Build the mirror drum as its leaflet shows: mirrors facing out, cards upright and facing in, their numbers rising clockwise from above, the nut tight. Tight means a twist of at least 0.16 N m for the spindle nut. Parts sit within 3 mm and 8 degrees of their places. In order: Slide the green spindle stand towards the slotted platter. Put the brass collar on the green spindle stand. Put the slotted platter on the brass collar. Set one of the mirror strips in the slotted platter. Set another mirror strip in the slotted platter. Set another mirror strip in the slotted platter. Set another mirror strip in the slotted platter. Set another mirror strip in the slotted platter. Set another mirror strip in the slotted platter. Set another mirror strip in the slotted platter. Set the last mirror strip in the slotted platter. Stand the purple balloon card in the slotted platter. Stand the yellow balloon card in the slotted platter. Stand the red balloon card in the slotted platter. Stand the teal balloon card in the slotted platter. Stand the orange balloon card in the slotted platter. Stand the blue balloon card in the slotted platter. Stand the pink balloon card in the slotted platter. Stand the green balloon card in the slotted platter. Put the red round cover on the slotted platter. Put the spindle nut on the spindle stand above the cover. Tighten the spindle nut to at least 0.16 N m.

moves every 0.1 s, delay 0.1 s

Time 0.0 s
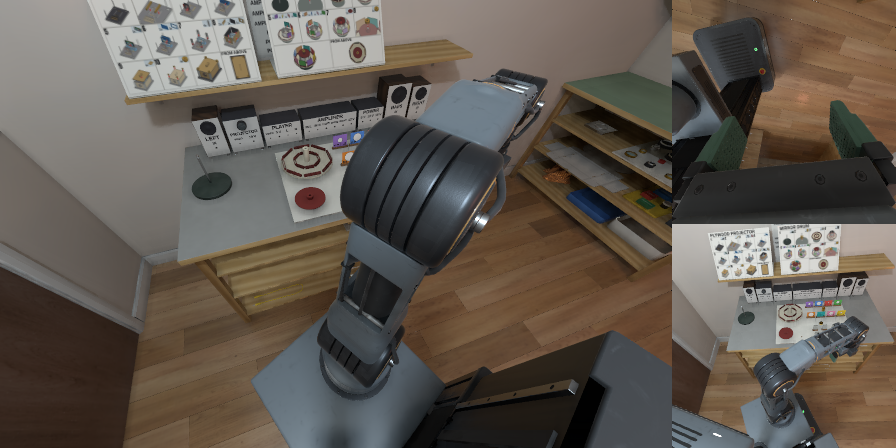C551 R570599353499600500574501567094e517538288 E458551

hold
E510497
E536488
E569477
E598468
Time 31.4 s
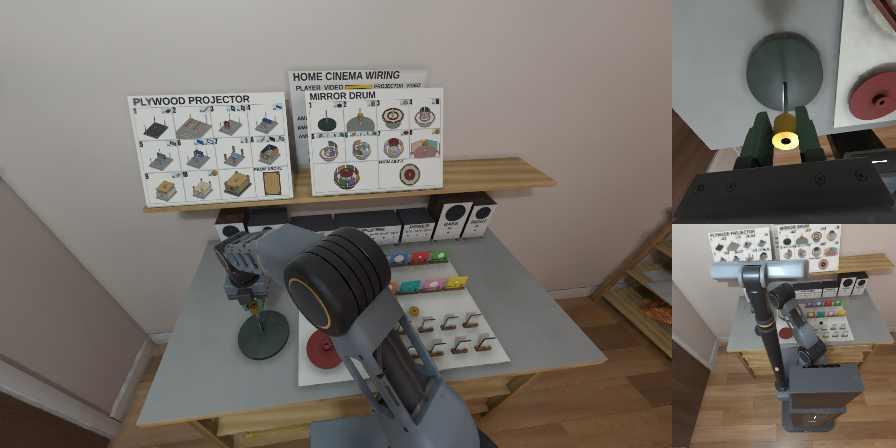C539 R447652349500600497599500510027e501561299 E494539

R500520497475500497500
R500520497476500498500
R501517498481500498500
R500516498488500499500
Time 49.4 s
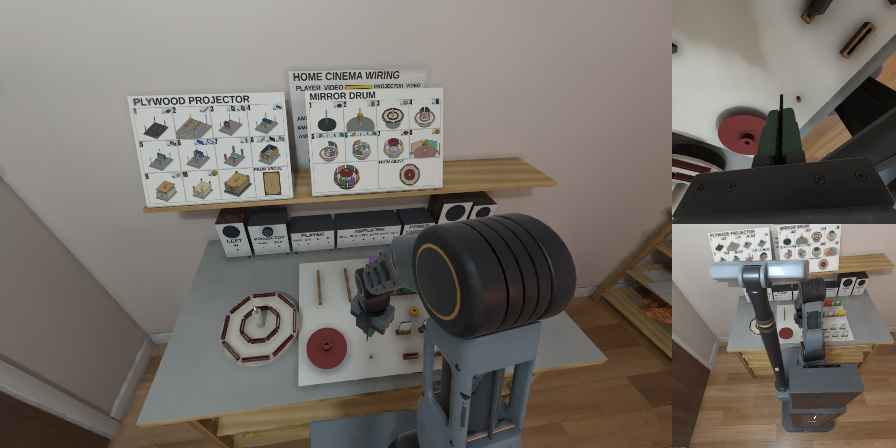C539 R519663339505600497584494446003e531546290 E494539

R456494513497472500500
R455494513497472501500
R455494513497471501500
R455494513497471501500
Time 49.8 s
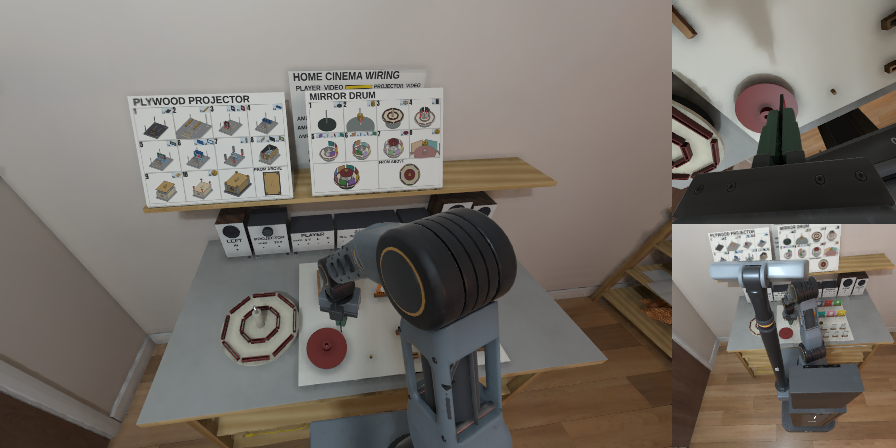C539 R500660344507600495599493485003e523550294 E494539

R456494513497472501500
R455493513497472501500
R455493512497472500500
R456494512497472500500
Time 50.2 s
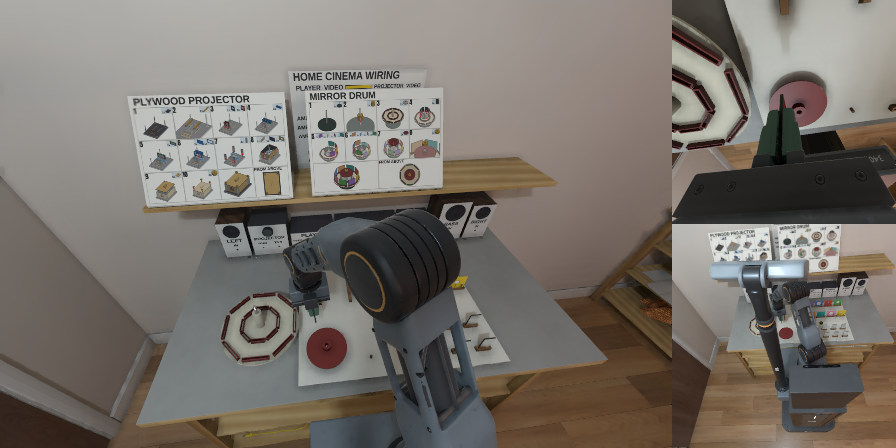C539 R483657349508599494597494523003e516553298 E494539

R456494513496472501500
R457494513496472502500
R462496511497475501500
R468500509498480501500
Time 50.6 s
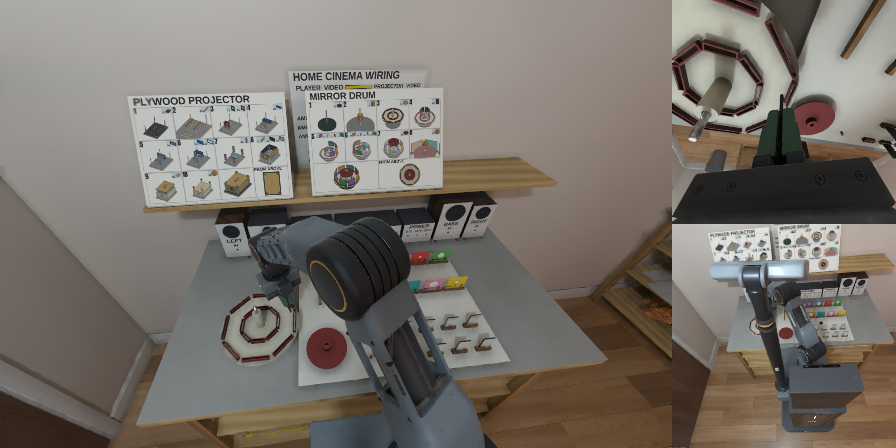C539 R464655354510599492579497561003e506561303 E494539

R478505506498486501500
R488508503499492501500
R495506502
hold
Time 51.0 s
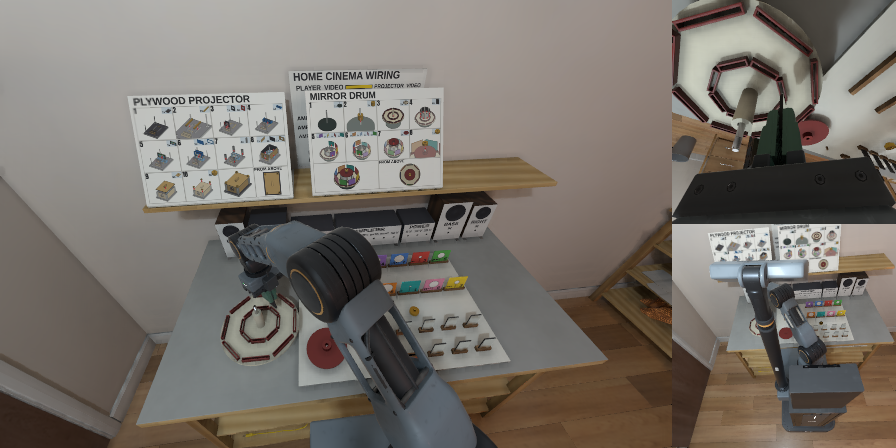C539 R454657357511599491563500578003e499568306 E494539

R500500500500500500500
hold
R501501500
R501506499
R502511499
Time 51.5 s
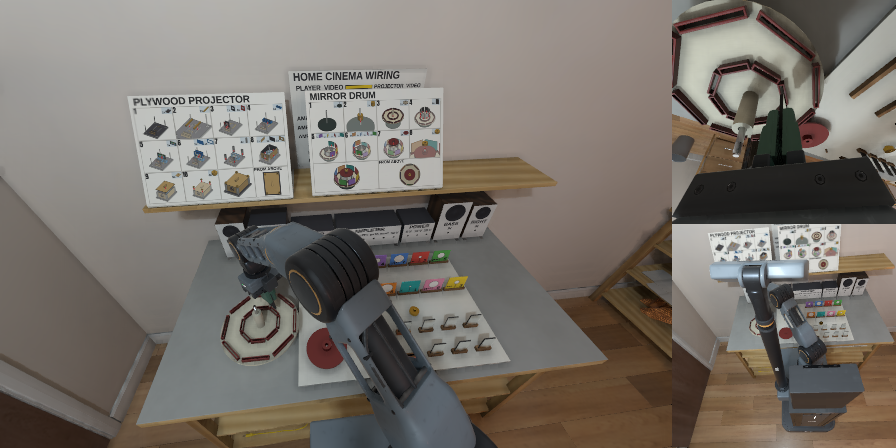C539 R454657357511599491563500578003e499568306 E494539

R501510499
R500507500
R500505500
R500504500
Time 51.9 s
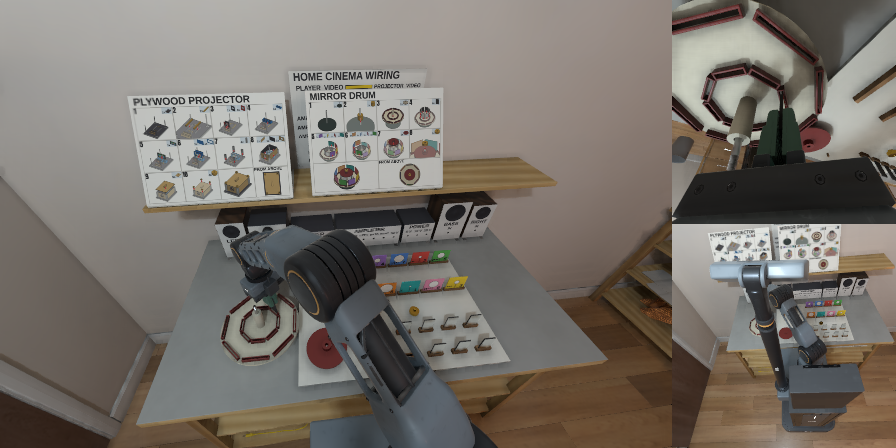C539 R454661357511599491563500578003e498569307 E494539

R500503500501500501500
R499502500502500502500
R500502500503500504500
R502503499505500506500
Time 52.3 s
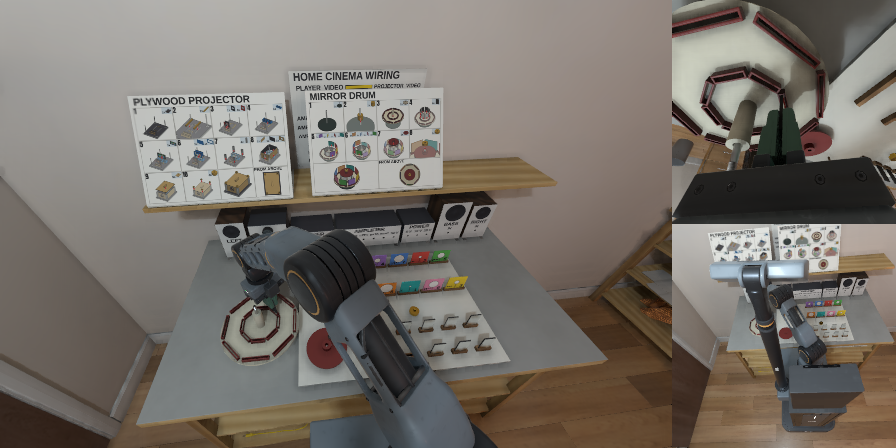C539 R454662357509599493563500578003e499569307 E494539

R503504498505500507500
R503503498504500505500
R502502499502500503500
R501501500
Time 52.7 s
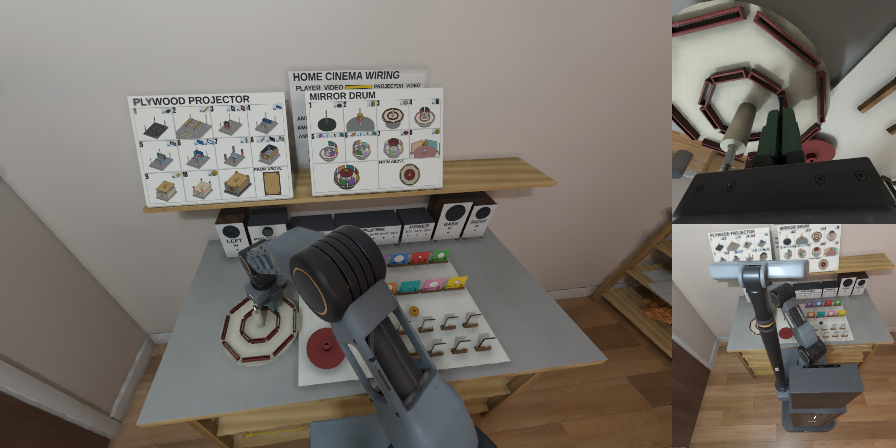C539 R455664356500600500563500578003e501565305 E494539

R500501500
hold
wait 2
R500500500500500500514
R500500500500500500513
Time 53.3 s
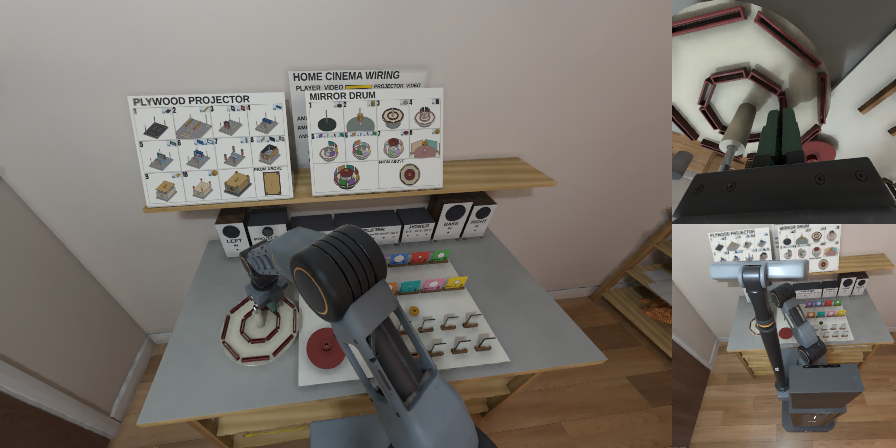C539 R455664356500600500563500578003e501565305 E494539

hold
hold
hold
hold
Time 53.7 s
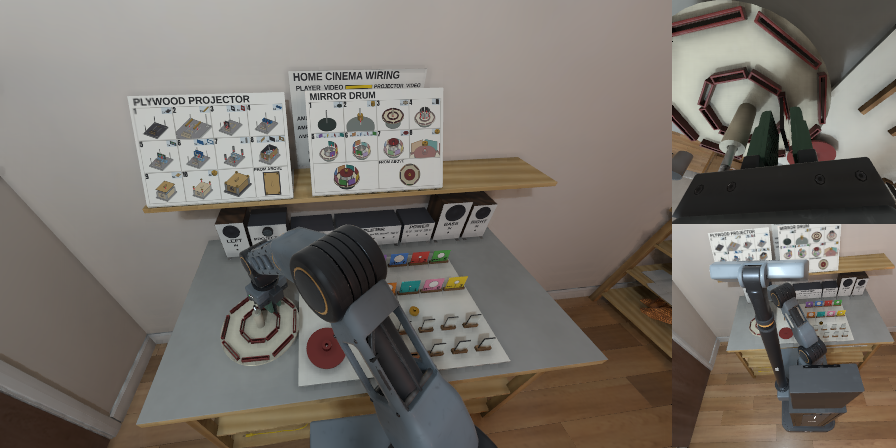C539 R455664356500600500563500578016e501565305 E494539

R500496500
R500488500
R502481500500499500500
R505478499500497500500
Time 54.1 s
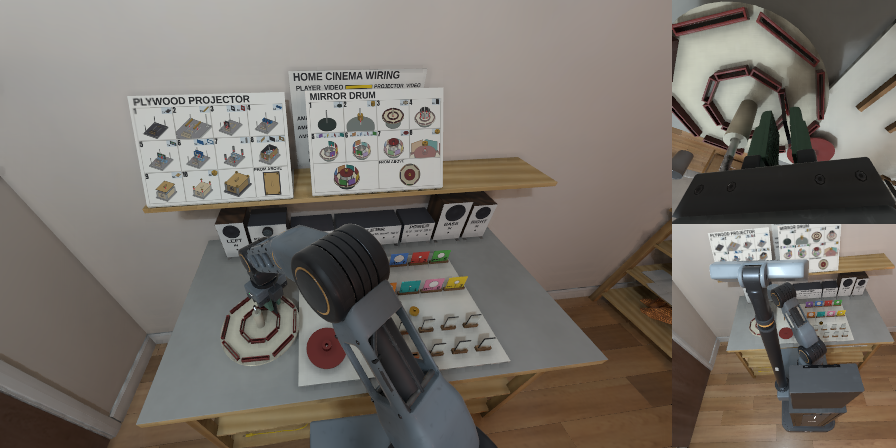C539 R455661356500600500563500578016e502564304 E494539

R515480498500494500520
R530487497500491500500
R544495496500488500500
R553501495500487500500
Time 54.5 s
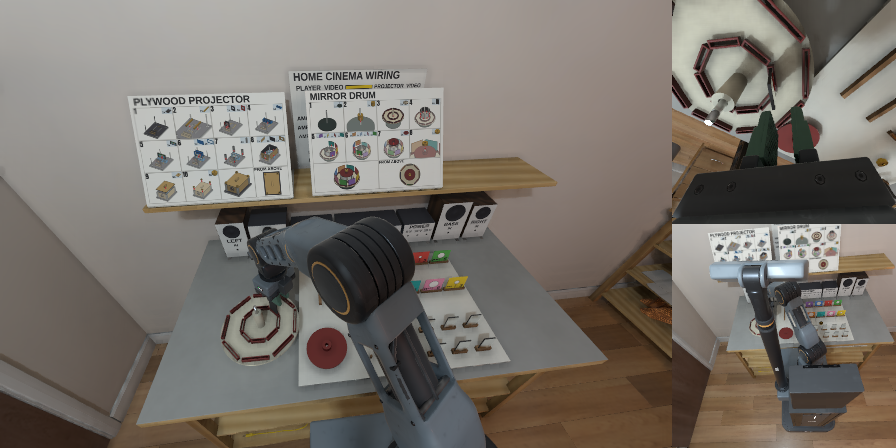C539 R467654355500600500552500585028e510556300 E494539

R556504495500487499500
R558506494500487499500
R558507494500487499500
R558507494500488499500
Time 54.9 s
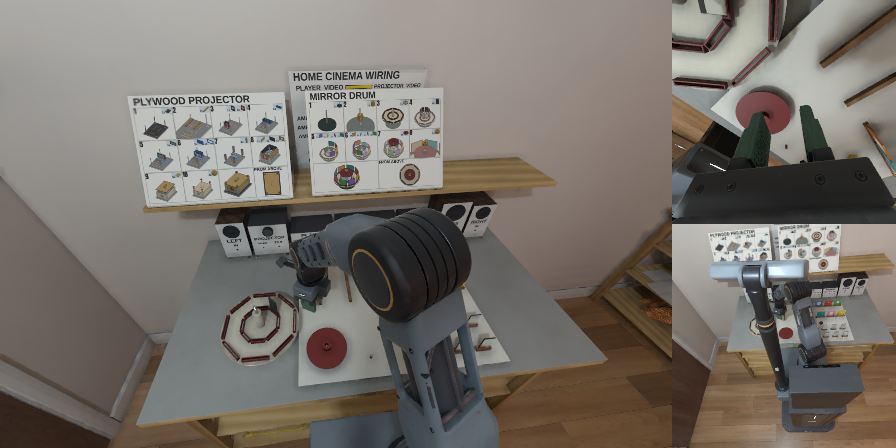C539 R491656352500600500535500594036e522551296 E494539

R558507495500488499500
R558507495500487499500
R558507494500487499500
R558507494500487499500
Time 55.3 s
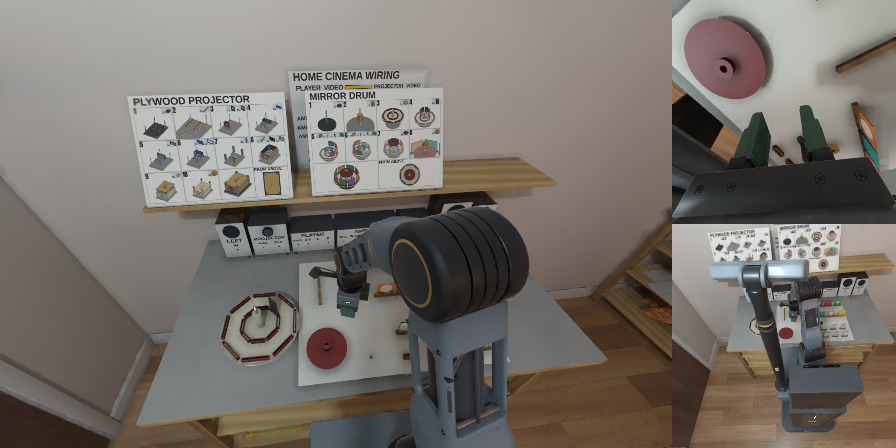C539 R513659350500600500519500598036e529548294 E494539

R559507494500487499500
R559506495500487499500
R555507495500488499500
R548509496500490499500
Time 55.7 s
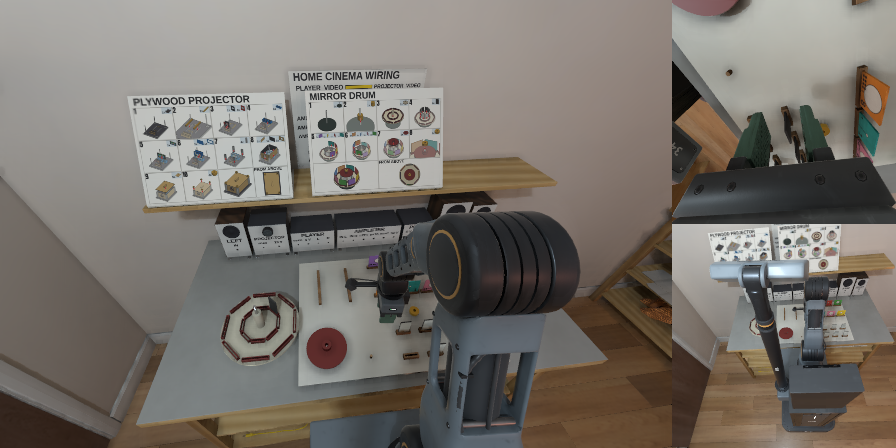C539 R538662348500600500499500600036e538547292 E494539

R536511497500493499500
R522513499500495499500
R511510500
R504505501
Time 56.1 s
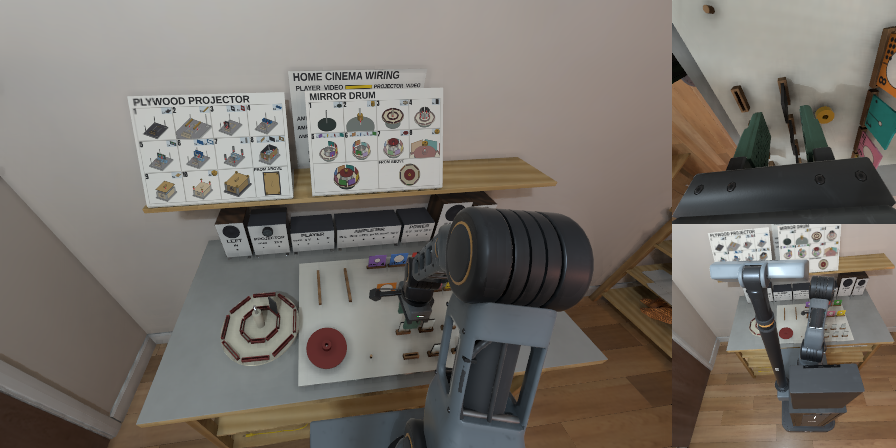C539 R551667346500600500489500599036e543548295 E494539

R501501500500500500500
R500500500
hold
R499502500500500500482
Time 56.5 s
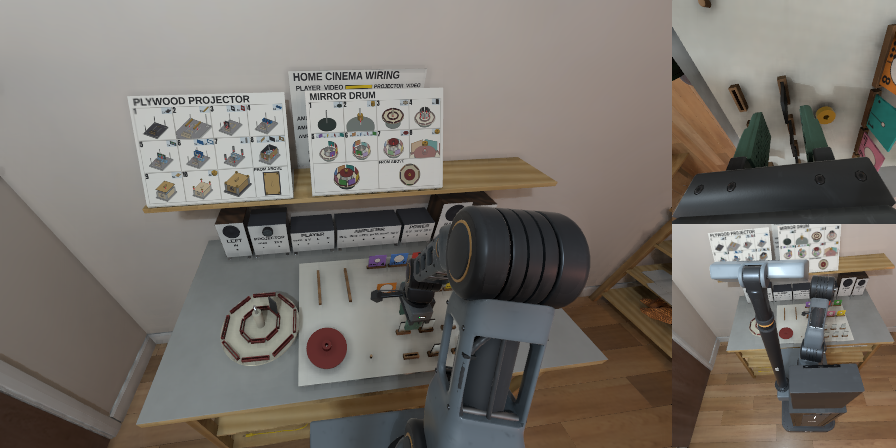C539 R551667346500600500489500599036e544549296 E494539

R499507500
R499512501
R498517501
R498517500
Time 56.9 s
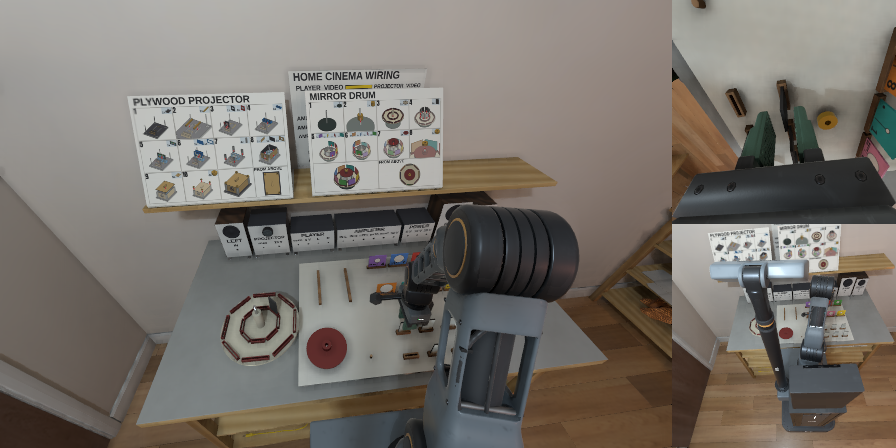C539 R551672347500600500489500599018e544551300 E494539

R499514500
R499508500
R500503500
R500501500
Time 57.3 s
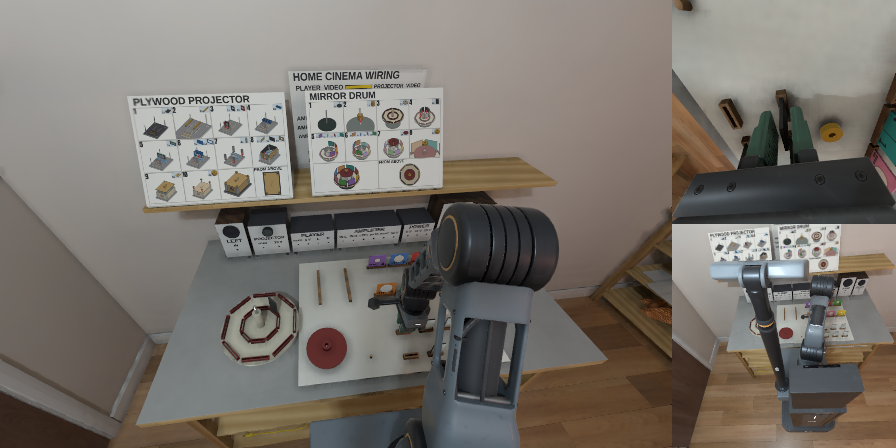C539 R550676346500600500489500599018e545553304 E494539

hold
R500500501500500500482
hold
hold
hold
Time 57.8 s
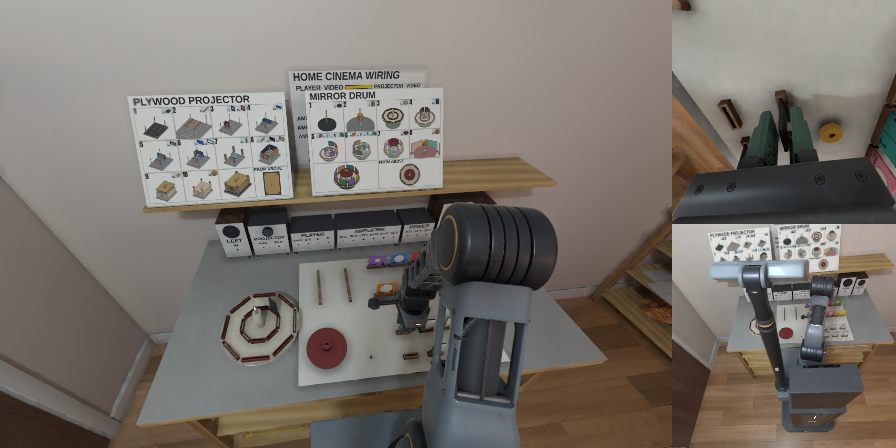C539 R550676347500600500489500599013e545553304 E494539

hold
hold
hold
hold
R500493500
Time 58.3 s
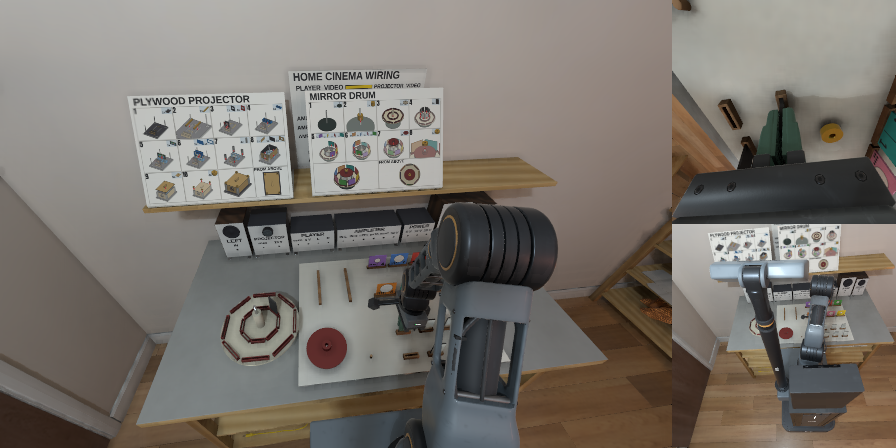C539 R550676347500600500489500599003e545553304 E494539

R500486500500501500500
R500485500500504500500
R498487500500508500500
R494488500500515499500
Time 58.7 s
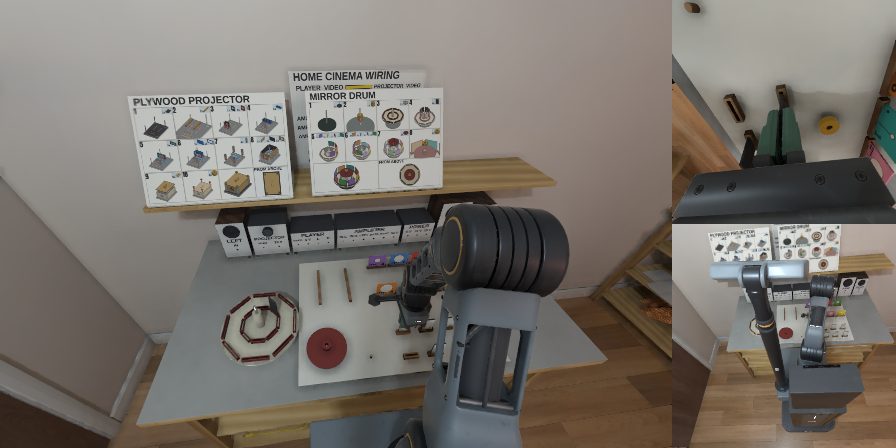C539 R550671347500600500493500600003e544550299 E494539

R488487501500521499500
R479487503501526499500
R472488504501528499500
R467488504501529499500
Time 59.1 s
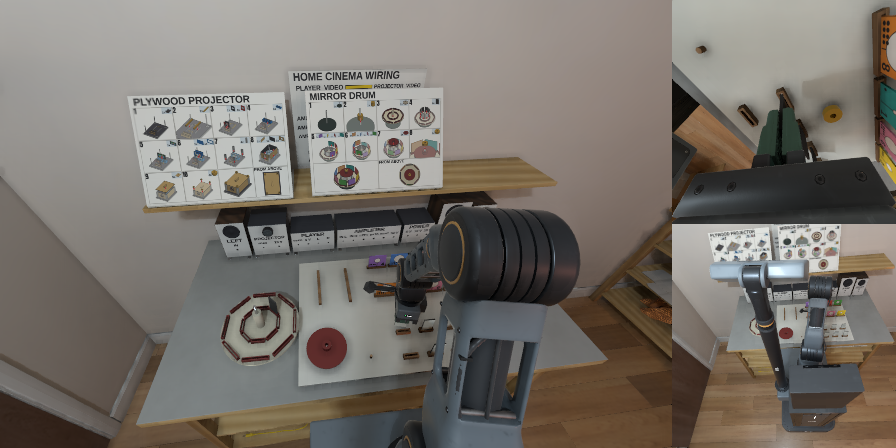C539 R544666347502600501526499597003e540548295 E494539

R464489504501529500500
R463489504501529500500
R464489504501529500500
R464489504501529500500
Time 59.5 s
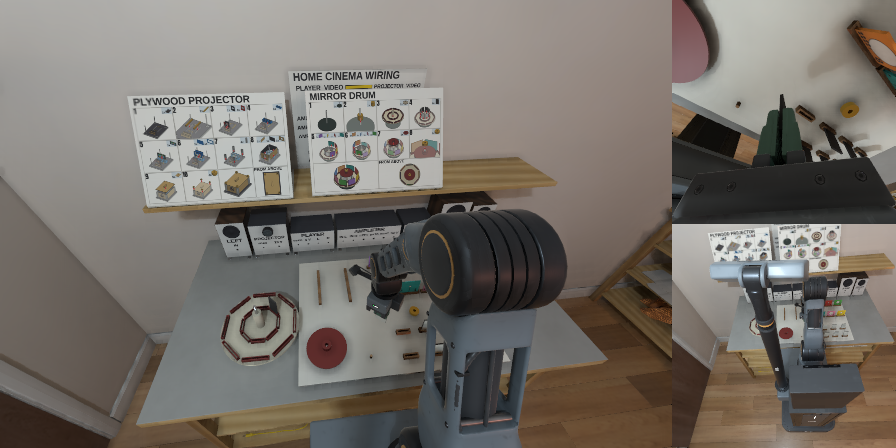C539 R528661349504600501564497577003e534547293 E494539

R464490504501529500500
R464489505502530499500
R464489504502529499500
R464489504502529500500
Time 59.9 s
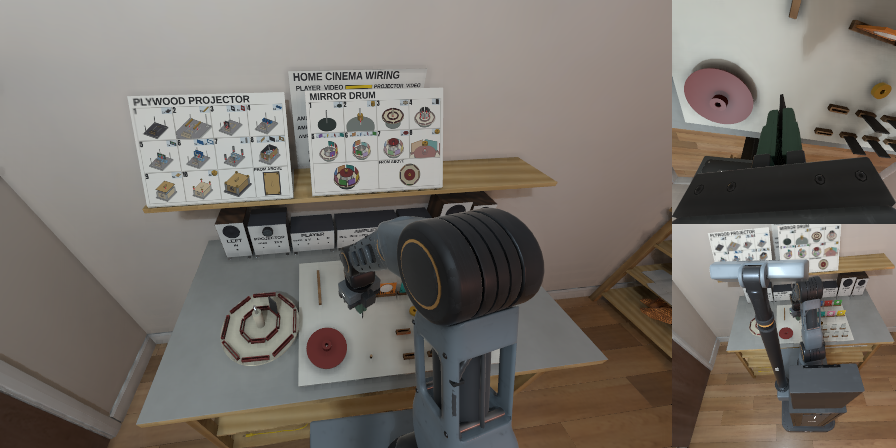C539 R515657351506600501588494547003e530547292 E494539

R464489504502529500500
R464489504502529500500
R464490504502529500500
R465489505502529500500
